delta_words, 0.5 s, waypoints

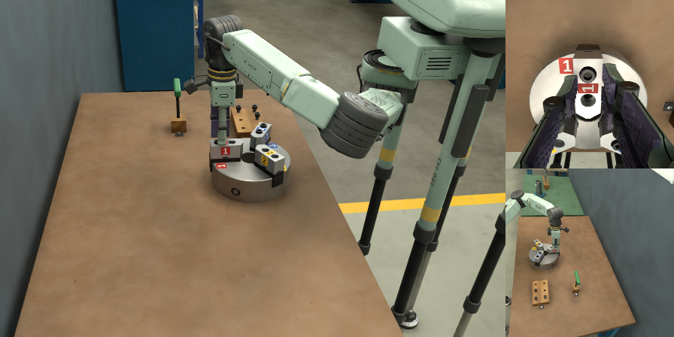R -46 586 1021, 0 100 0, -17 0 99, 26. Base. Camera 1544, 3 55 83, 100 -5 0

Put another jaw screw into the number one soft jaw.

R right 64 up 14 away 184 tipaway 0 open 3 B500500500
